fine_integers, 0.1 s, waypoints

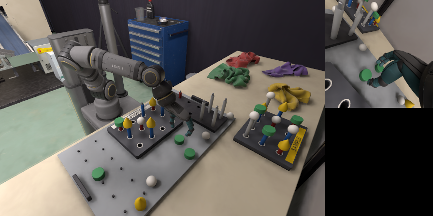R 533 51 80, -1 -1 -100, 99 17 -1, 51, tips 13 8 105, 20 71 105, 5 71 105. Base. Camera 799 -297 514, -57 55 -61, 70 71 -1
53265,5143,8040,-20229,-23995,167,5064,1251,768,10458,1957,7071,10511,548,7113,10522,0,0,0

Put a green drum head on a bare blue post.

53228,5146,5431,-20286,-23970,126,5099,1258,801,10457,1954,7087,10511,543,7096,10524,85,32,-3
